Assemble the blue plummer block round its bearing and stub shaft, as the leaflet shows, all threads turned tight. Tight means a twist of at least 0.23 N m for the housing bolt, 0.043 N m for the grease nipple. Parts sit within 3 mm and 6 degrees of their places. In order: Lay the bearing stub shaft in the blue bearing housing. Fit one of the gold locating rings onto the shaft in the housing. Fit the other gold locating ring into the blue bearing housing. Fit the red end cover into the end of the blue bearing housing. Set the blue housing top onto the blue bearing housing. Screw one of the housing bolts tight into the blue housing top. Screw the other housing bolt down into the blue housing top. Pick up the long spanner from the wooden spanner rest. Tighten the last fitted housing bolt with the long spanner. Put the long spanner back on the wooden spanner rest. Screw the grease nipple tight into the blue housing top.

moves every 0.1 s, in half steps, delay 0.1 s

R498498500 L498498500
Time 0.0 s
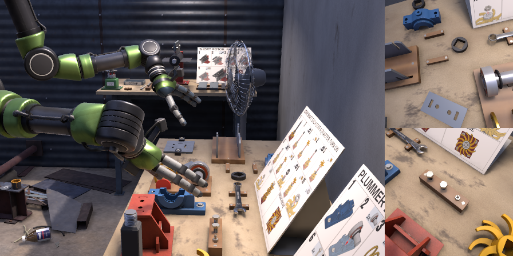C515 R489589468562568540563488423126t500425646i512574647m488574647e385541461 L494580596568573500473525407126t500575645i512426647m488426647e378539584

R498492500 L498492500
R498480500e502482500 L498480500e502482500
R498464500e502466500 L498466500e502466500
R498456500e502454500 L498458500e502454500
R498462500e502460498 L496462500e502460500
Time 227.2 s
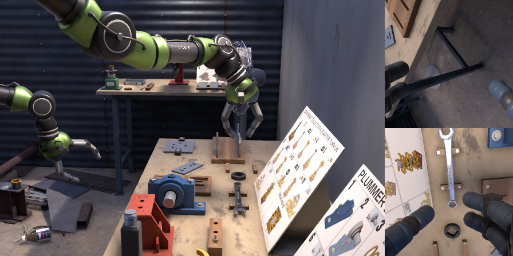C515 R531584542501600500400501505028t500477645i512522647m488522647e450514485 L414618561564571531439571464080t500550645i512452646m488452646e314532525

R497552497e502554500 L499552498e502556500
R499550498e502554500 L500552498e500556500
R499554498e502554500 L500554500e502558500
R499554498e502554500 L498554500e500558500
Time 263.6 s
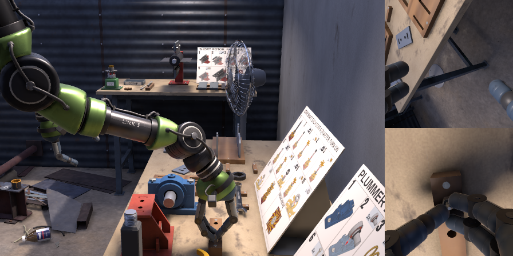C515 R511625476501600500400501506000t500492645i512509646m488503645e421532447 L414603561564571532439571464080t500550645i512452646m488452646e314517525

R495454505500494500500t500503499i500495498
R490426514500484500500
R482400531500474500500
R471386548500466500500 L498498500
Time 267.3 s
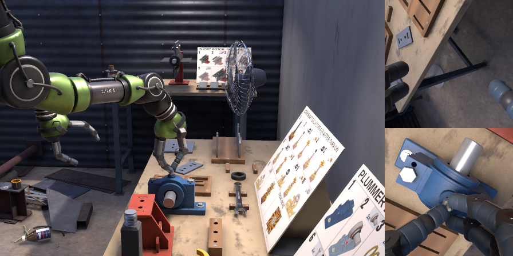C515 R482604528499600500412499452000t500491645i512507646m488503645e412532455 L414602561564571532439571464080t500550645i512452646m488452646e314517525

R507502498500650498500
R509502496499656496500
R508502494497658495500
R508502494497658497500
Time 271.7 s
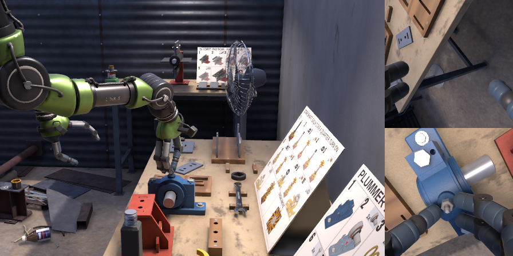C515 R482604527500600500453500412013t500484645i512513646m488513646e413533453 L414602561564571531439571464080t500550645i512452646m488452646e314517525

hold
hold
hold
hold
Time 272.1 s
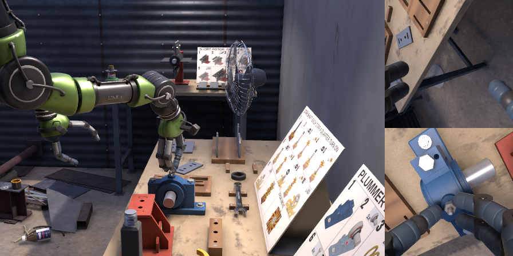C515 R483603527500600500453500412012t500485645i512513646m488514647e413533453 L414602561564571531439571464080t500550645i512452646m488452646e314517525

R498498500500460500500t500505500i500496500m500496500
R496498501500420502500t500503499i500498499m500498499
R496500501500382502500t500503500i500498500m500497500
R498500501501358502500t500502500i500499500
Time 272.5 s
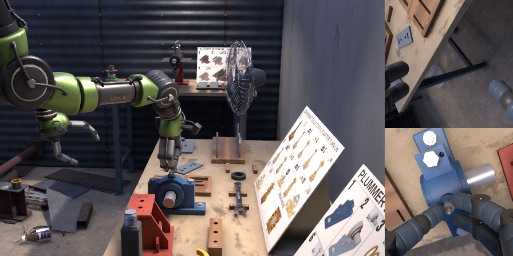C515 R483603527500600499473498404007t500488645i512511646m488511646e415532453 L414602561564570531440571464080t500550645i512452646m488452646e314517525

R498498501504342501500t500504498i500497499m500496499
R496498501503334503500t500501500i500501500m500499500
R494496499503332503500t500503499i500498500m500498499
R495496497501332502500t500503499i500498500m500498499
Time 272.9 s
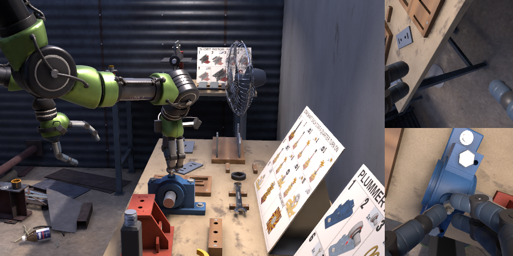C515 R483603527501600498552498415004t500489645i512510646m488509646e424528459 L414603561564571532439571464080t500550645i512452646m488452646e314517525

R495496495501332504500t500504498i500497499
R495498495499330504500
R496498493499330504500m500499500
R498496493497330503500t500503499m500499500
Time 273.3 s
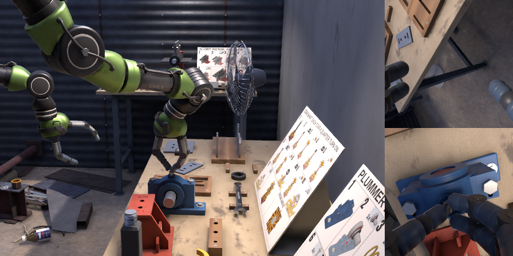C515 R483603527501600500599499487000t500491644i512508645m488507645e436519470 L414603561564571532439571464080t500550645i512452646m488452646e313517525

R498496491497332503500
R500496492496332501500
R500496492496330501500
R502498492496330499500
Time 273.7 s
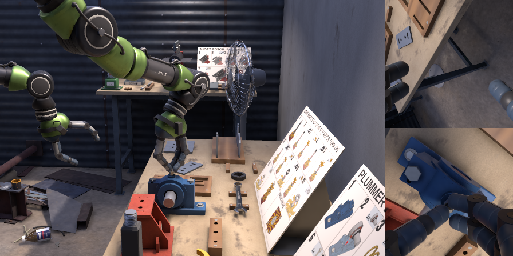C515 R483603527500600502572499569000t500492643i512508645m488507645e441510481 L414603561564571531439571464080t500550645i512452646m488452646e313517525

R501498494496330499500
R503498495499330498500t500501500
R503498497499330498500
R505498497499330498500
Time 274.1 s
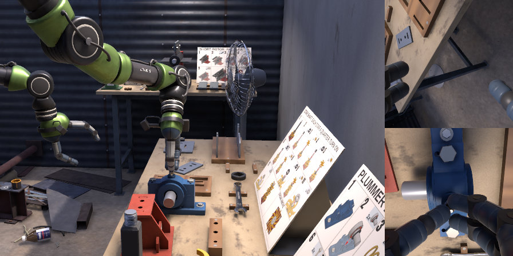C515 R483603526498600502491498600000t500493643i512508645m488507645e433515481 L414603561564571531439571464080t500550645i512452646m488452646e313517525

R505498497499330496500t500501500i500499500
R504498499499330496500t500496502i500502501m500503501
R502498499501330494500t500495503i500502502
R502498500501330494500
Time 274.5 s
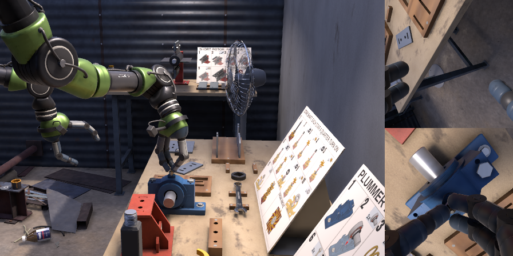C515 R483603527497600500417497556000t500491645i512508645m488508645e421525471 L414603561564571531439571464080t500550645i512452646m488452646e314517525

R504500499501356494500t500498501m500501501
R504506501501404494500t500500499
R504510501
R502514500503482497500
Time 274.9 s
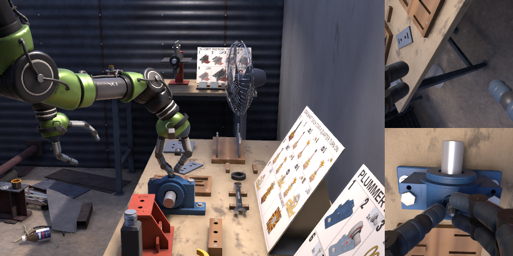C515 R484604527498600498401498488004t500489646i512510647m488510647e414531460 L414602561564570531439571464080t500550645i512452646m488452646e314517525

R500512498502522499500
R500512494502572499500
R498508493500620498500
R500504494499652498500
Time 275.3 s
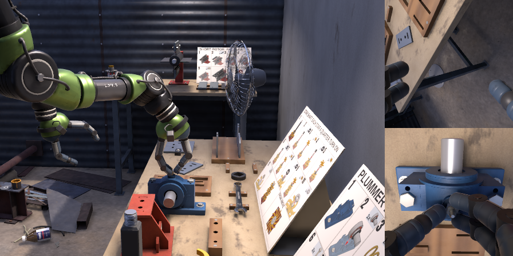C515 R483605527499600500400499502004t500489645i512509647m488509646e414531460 L414602561564570531440571464080t500550645i512452646m488452646e314517525

R500500494499664498500t500501500
R500498494497668497500i500501500
R500498494497670497500
R500498494496670499500
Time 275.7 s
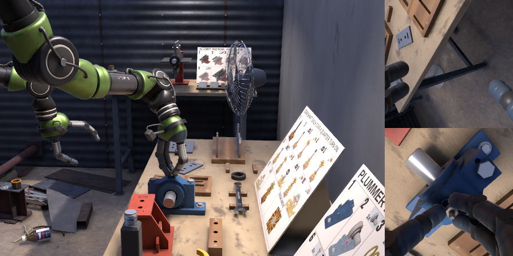C515 R483606526499600501435498576004t500489645i512509646m488510647e422525471 L414602561564570532440571464080t500550645i512452646m488452646e314517525

R497498495496670499500t500502500
R497498495496670501500
R497498495496670501500
R497498497498670501500t500502500i500502501
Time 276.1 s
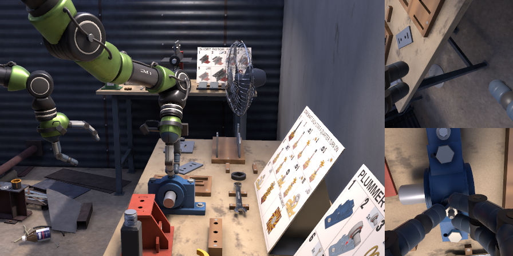C515 R483606526500600501519499598004t500489646i512509646m488509646e434513483 L414602561564570531440571464080t500550645i512452646m488452646e313517525

R497498497498670501500
R497498497500670502500
R498500500500670502500t500503499
R498500500500670502500i500502501
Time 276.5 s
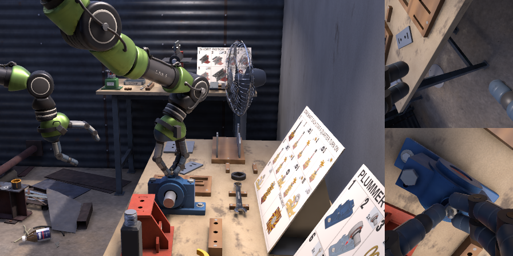C515 R482606527501600500588499547004t500488646i512509646m488509646e443508483 L414603561564571531439571464080t500550645i512452646m488452646e314517525

R500500500501670502500
R500500500502670500500
R500500500502672500500t500504498i500503501
R502500500502672500500
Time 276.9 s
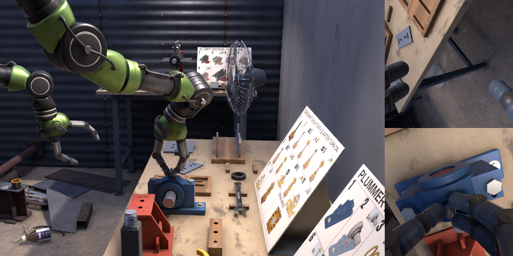C515 R482606527501600498592499461004t500488647i512509646m488509646e437518471 L414602561564571531439571464080t500550645i512452646m488452646e314517525

R502500500502672499500t500505498m500500501
R502500499502670499500t500505498
R502500499505666497500
R502500499505656497500i500500501
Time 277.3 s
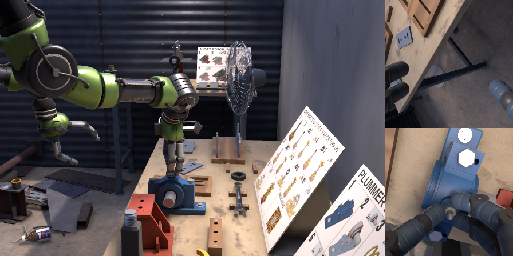C515 R483606527499600497526497404005t500488646i512511647m488509647e425528460 L414602561564571531439571464080t500550645i512452646m488452646e314517525

R502500499505640495500t500506497i500499499m500501500
R502496500505600495500i500498499
R502492500
R502486499t500506497
